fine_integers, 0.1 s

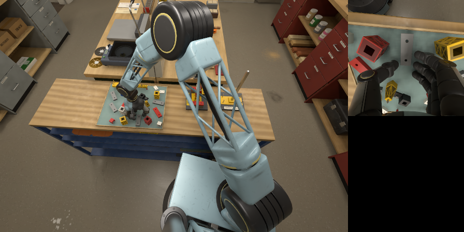R 412 580 852, 0 0 -100, -24 97 0, 37, tips 0 -31 176, 30 29 178, 0 29 178, -30 29 178. Base. Camera 3 222 1703, 47 13 -87, 28 -96 0
41151,58009,85162,3773,-31175,5,3700,0,-3136,17570,3034,2895,17793,0,2894,17793,-3034,2894,17793,0,0,0

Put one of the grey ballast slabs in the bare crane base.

41168,57980,85116,3780,-31186,-13,2734,0,-2644,17571,3034,2398,17793,0,2398,17792,-3034,2398,17792,0,0,0
